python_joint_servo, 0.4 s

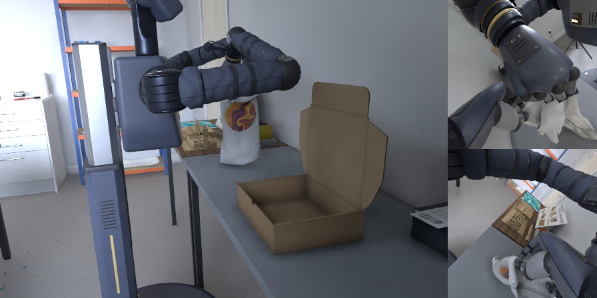R joints 94 3 -68 101 92 -75 11, 349 169 306, 0 0 -100, 1 100 0, 0, tips 15 39 123, 16 54 124, 7 45 63, -10 43 56, -22 42 51. L joints 110 57 -90 105 130 -74 -41, 445 165 307, 0 0 -100, 1 100 0, 0, tips 15 -40 123, 16 -56 124, 6 -45 63, -11 -43 56, -22 -42 51. Torso joints 638. Base. Camera -38 -1119 433, 27 93 -25, 96 -28 -4
right.servo_j([1.639, 0.047, -1.185, 1.771, 1.598, -1.305, 0.195])
right.gripper.move(0.000)
right.move_thumb(0.015, 0.039, 0.123)
right.move_index(0.016, 0.054, 0.124)
right.move_middle(0.007, 0.045, 0.063)
right.move_ring(-0.010, 0.043, 0.056)
right.move_little(-0.022, 0.042, 0.051)
left.servo_j([1.928, 0.988, -1.579, 1.840, 2.261, -1.296, -0.713])
left.gripper.move(0.000)
left.move_thumb(0.015, -0.040, 0.123)
left.move_index(0.016, -0.056, 0.124)
left.move_middle(0.006, -0.045, 0.063)
left.move_ring(-0.011, -0.043, 0.056)
left.move_little(-0.022, -0.042, 0.051)
torso.move(0.638)
base.move(0.000, 0.000, 0.000)

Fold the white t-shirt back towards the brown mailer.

right.servo_j([1.756, -0.017, -1.099, 1.631, 1.693, -1.383, 0.167])
right.move_thumb(0.019, 0.070, 0.107)
right.move_index(0.023, 0.026, 0.108)
right.move_little(-0.021, 0.041, 0.051)
left.servo_j([2.016, 0.948, -1.515, 1.722, 2.332, -1.442, -0.687])
left.move_thumb(0.018, -0.060, 0.114)
left.move_index(0.020, -0.037, 0.115)
left.move_ring(-0.011, -0.044, 0.056)
left.move_little(-0.021, -0.041, 0.052)
